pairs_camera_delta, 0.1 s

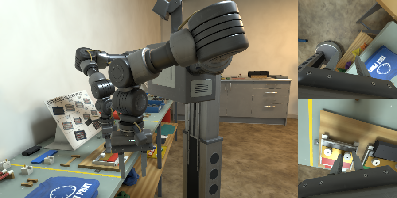R -191 235 978, 3 98 18, -23 -17 96, 29. L -45 210 594, 3 98 19, -99 5 -11, 48. Base. Camera 461, -2 -98 -18

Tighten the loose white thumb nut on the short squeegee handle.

R: position x=+0 y=+0 z=+0 rotation rx=-0.7 ry=-27.3 rz=-5.1 | L: position x=+0 y=+0 z=+0 | base forward=+0 left=+0 turn_left=+0.0
